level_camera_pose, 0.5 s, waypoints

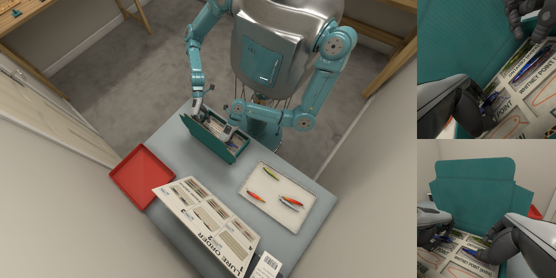R -112 930 501, 44 77 -46, -64 -8 -76, 8, tips 15 30 124, 16 64 126, 6 43 74. L -6 982 399, 8 98 -17, 62 8 78, 5, tips 18 -32 106, 18 -59 107, 6 -44 66. Base. Camera 1005, -10 91 40, 99 11 0
R472732375544577454436492424008t500500500i500500500m500500500 L498745350508598483562508578005t500500500i500500500m500500500 B500500500

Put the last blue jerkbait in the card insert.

R472732375544577454436492424009 L498748349509598481563509578006t500501500i500499500
